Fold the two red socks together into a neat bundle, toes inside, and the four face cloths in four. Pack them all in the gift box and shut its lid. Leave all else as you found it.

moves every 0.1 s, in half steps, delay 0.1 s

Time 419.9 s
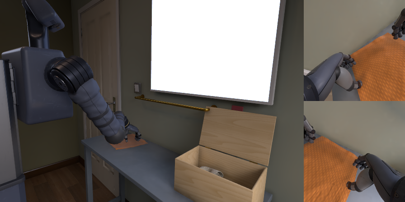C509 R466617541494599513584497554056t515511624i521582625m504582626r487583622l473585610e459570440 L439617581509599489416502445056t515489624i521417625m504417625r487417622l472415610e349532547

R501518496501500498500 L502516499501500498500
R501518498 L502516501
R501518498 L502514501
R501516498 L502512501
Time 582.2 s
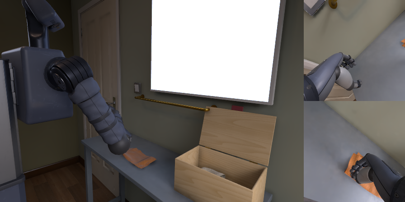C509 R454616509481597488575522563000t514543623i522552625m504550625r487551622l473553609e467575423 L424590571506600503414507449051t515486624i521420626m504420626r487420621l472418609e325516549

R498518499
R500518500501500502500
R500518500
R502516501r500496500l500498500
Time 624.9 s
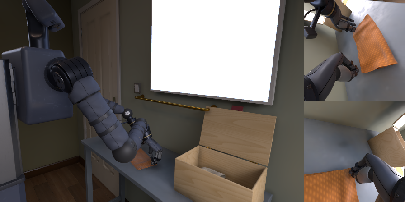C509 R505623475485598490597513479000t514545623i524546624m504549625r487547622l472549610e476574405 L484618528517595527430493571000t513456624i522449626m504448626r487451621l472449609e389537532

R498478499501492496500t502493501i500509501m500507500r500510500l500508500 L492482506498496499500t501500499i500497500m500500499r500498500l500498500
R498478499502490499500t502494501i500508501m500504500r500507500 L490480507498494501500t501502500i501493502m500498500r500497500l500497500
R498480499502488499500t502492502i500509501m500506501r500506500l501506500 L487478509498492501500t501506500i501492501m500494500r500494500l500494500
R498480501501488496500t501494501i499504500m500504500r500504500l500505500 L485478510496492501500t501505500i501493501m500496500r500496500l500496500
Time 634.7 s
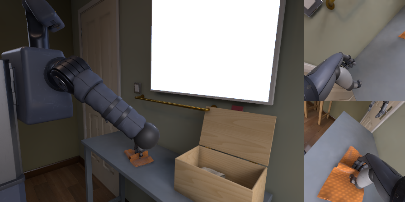C509 R483624494499600501452499588023t516534621i521571624m504574624r487573622l472575609e497556397 L424591571506600503412506454051t514486624i521420626m504420626r488419621l472417609e325516549

Rt499495502r500496500l500496500
Rt499495502i500500501
R503508497r500498500l500498500
Rt500496501
Rt500495501i500501500r500501500l500501500
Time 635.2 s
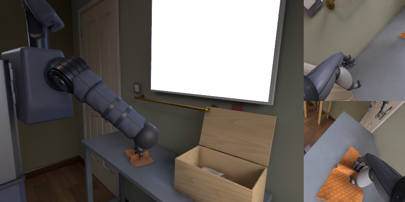C509 R483624494499600501452498588025t516530623i521570625m504571625r487567622l472569609e497556397 L424591571506600503412506454051t514486624i521420626m504420626r488419621l472417609e325516549

R503508497t499493501i500502500m500501500r500504500l500504500
Rt499491501i500503500r500506500l500506500
R501506496
Rt500491502m500501501
Rt500497501i501499501m500498501r500498500l501498500
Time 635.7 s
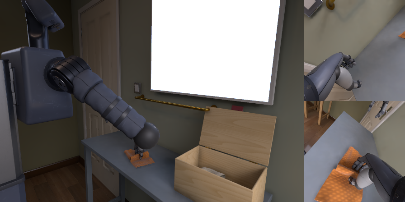C509 R483624494499600501452499588031t515526623i521571625m504572625r487572622l472574609e497556397 L424591571506600503412506454051t514486624i521420626m504420626r488419621l472417609e325516549

Rt501505500i500498500m500499500r500495500l501495500
Rt501514497i500493499m500497499r500495500l500495500
Rt501517496i500492498m500496499r500496500l500496500
Rt501515496i500492498m500496499r500497500l500497500
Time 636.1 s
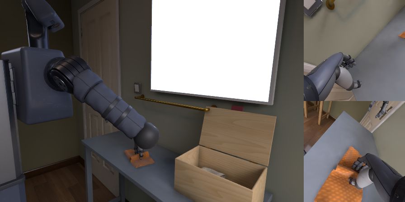C509 R483624494499600501452499588027t515528624i521569625m504571625r487568622l473570609e497556397 L424591571506600503412506454051t514486624i521420626m504420626r488419621l472417609e325516549

Rt501511497i500493499m500495500r500497500l500497500
R502506499t500505499r500497500l500497500
Rt500501500i500498500m500498500
Rt500502500i500496499m500497499r500497500l500497500
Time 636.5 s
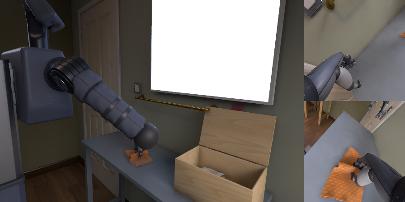C509 R483624494499600501452498588008t516541621i521563624m504566624r487565622l472567609e497556397 L424591571506600503412506454051t514486624i521420626m504420626r488419621l472417609e325516549

R501508496t500502500m500497500
Rt500504499m500497500l500498500
Rt501509497i499493498m500496499r500498500
Rt501510497i499492498l500499500
Rl500499500
Rt501509497i500492498m501496499l500499500
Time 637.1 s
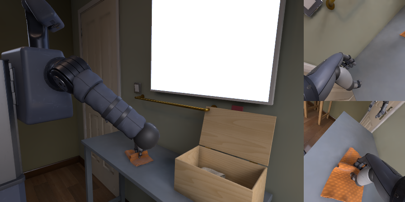C509 R483624494499600501452498588007t516541621i520563624m504564624r487561622l472563609e497556397 L424591571506600503412506454051t514486624i521420626m504420626r488419621l472417609e325516549

Rr500499500l500499500
Rt501510496i500491498r500498500l500499500
R502506499m500496499l500499500
hold
Rm500496499l500499500
Ri500491497m500496499
hold
Rt501511496r500499499
Rm500496499
Rl500499500
Rr500499500
Rm500495499
R500500500500500500500
R501500498i499490497
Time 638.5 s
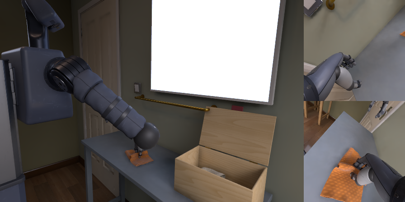C509 R483624494499600501452498588005t516542622i521562625m504562625r487559622l472560609e497556397 L424591571506600503412506454051t514486624i521420626m504420626r488419621l472417609e325516549

R503500497498500499500r501498500
R503496497
R501492498t501511496
R500488500l500499500
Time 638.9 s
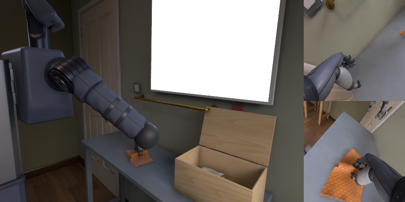C509 R483623494499600501452499588004t516542622i521561625m504561625r488558622l472560609e497556397 L424591571506600503412506454051t514486624i521420626m504420626r488419621l472417609e325516549

R500486500
R500484500i500490497m500496498
R500482500
R500478500t501511495
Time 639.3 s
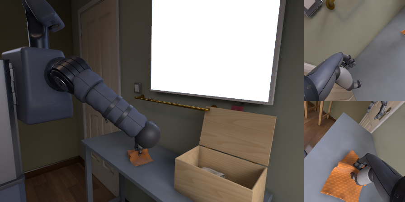C509 R483620494499600501452499588003t516542622i521561625m504561625r488558622l472559609e498555396 L424591571506600503412506454051t514486624i521420626m504420626r488419621l472417609e325516549

R500476500r500499499
R502476499499502498500
R502474499
R501470498500504500500
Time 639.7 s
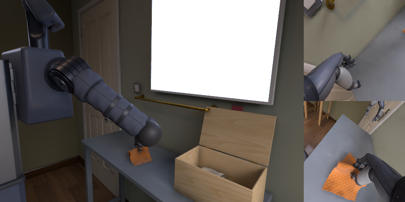C509 R483615494500600500453500588003t517542622i521561625m504560624r488557621l472559609e499553396 L424591571506600503412506454051t514486624i521420626m504420626r488419621l472417609e325516549

R501466496500508500500
R504464493500510500500
R505462491500512500500
R505462491498512499500
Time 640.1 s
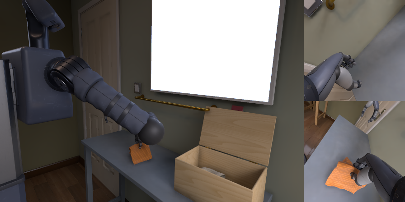C509 R484608493500600500458500591003t517542622i521561625m504560624r488557621l472559609e501551393 L424591571506600503412506454051t514486624i521420626m504420626r488419621l472417609e325516549

R507460490498514501500
R509460490498516499500
R510460486498516499500t501512496
R511458484498520499500
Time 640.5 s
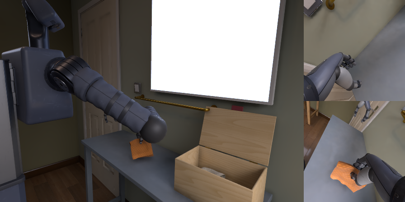C509 R486599490501600499468501595003t516542622i521561625m504560624r488557621l472559609e503547390 L424591571506600503412506454051t514486624i521420626m504420626r488419621l472417609e325516549

R514458479496522499500
R519460477494524498500r500498500l500499500
R522458473494528498500t501512495i499489497
R524458469494530500500
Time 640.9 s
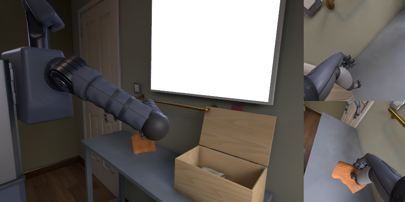C509 R489590486501600497484504599003t516542622i521561625m504560624r488558622l472559609e505543385 L424591571506600503412506454051t514486624i521420626m504420626r488419621l472417609e325516549

R526458468494528500500m500496499
R529458467492528500500m500495499
R529456465492528500500t502513495
R532456462493528502500l501499500
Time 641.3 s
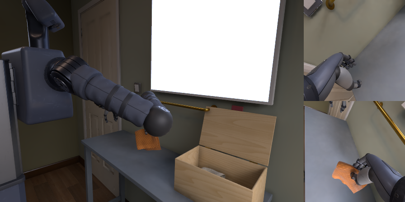C509 R495580479500600492507508599003t515542622i521561625m504560625r488557622l472558609e506537380 L424591571506600503412506454051t514486624i521420626m504420626r488419621l472417609e325516549

R535454458493528502500i500489496r500498500
R538452455491528502500t502514494
R539454451491528502500m501495498
R542458450493526502500
